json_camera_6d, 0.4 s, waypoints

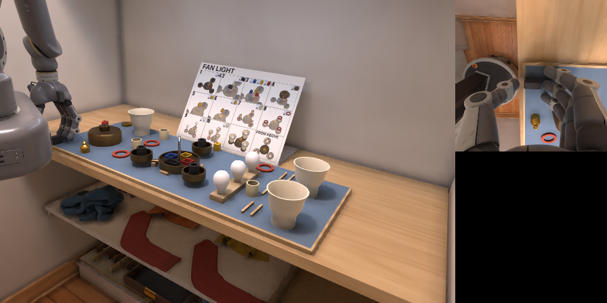R -561 -55 1092, -6 93 37, 54 -28 79, 46, tips 0 -36 175, 30 33 178, 0 33 178, -30 33 178. Base. Camera 440, 6 -92 -38
{"arm": {"position": [-0.561, -0.055, 1.092], "rotation": [-0.838, -0.252, 0.485, 0.543, -0.282, 0.791], "gripper": 0.046, "thumb": [0.000, -0.036, 0.175], "index": [0.030, 0.033, 0.178], "middle": [0.000, 0.033, 0.178], "ring": [-0.030, 0.033, 0.178]}, "base": [0.000, 0.000, 0.000]}

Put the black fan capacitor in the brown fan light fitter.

{"arm": {"position": [-0.561, -0.055, 1.092], "rotation": [-0.840, -0.255, 0.480, 0.539, -0.286, 0.792], "gripper": 0.029, "thumb": [0.000, -0.025, 0.175], "index": [0.030, 0.022, 0.178], "middle": [0.000, 0.022, 0.178], "ring": [-0.030, 0.022, 0.178]}, "base": [0.000, 0.000, 0.000]}
